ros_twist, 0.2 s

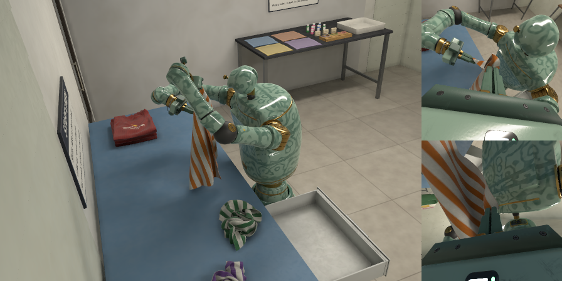R 365 -93 1165, -71 60 -38, -65 -76 3, 2. L 381 50 1355, -49 -62 -61, -79 61 1, 2. Base. Camera 749 1518 1986, -23 -83 -51, -94 32 -9

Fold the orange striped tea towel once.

right_twist: {linear: {x: 0.014, y: -0.082, z: 0.102}, angular: {x: -0.17, y: -0.23, z: -0.53}}
right_gripper: {position: 0.000}
left_twist: {linear: {x: -0.004, y: 0.019, z: -0.015}, angular: {x: 0.09, y: -0.08, z: 0.44}}
left_gripper: {position: 0.001}
cmd_vel: {linear: {x: 0.000, y: 0.000}, angular: {z: 0.00}}
